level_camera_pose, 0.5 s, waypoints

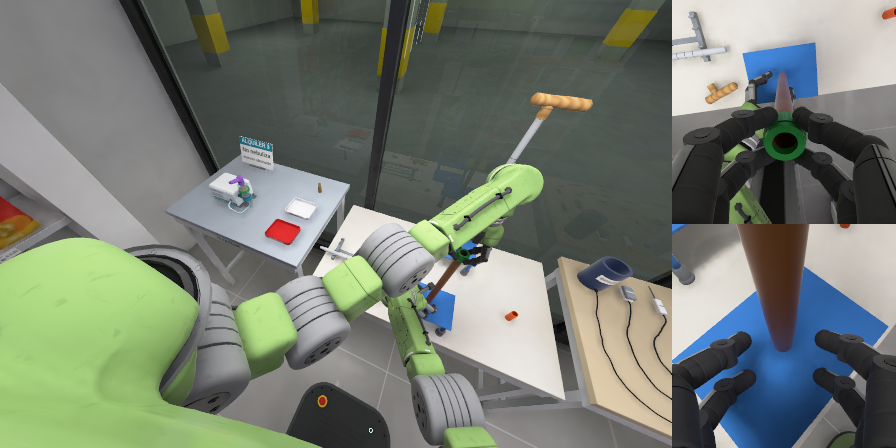R 338 844 349, 63 74 23, 34 0 -94, 51, tips 19 -34 147, 18 33 147, -18 34 147, -18 -34 147. L 364 543 361, 1 100 -1, 83 -2 -56, 11, tips 19 14 146, 18 -13 146, -18 -13 146, -18 14 146. Base. Camera 1677, 0 75 66, 100 0 0
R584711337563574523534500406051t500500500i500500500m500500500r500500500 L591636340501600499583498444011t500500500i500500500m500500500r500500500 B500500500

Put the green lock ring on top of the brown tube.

R584711337563574523534500406052 L591637340501600498583498444000t499489495i501514494m501514494r501484493
